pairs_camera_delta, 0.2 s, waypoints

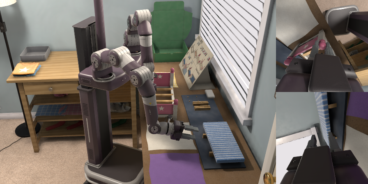R 299 219 1636, 97 18 15, -23 84 49, 43. L 60 53 1864, 2 86 51, -73 -33 60, 24. Base. Camera 1876, -2 -86 -50

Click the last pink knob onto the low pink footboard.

R: position x=+0 y=-1 z=+0 | L: position x=-1 y=+0 z=+0 rotation rx=-0.2 ry=-0.3 rz=+0.2 grip=+24 | base forward=+0 left=+0 turn_left=+0.0
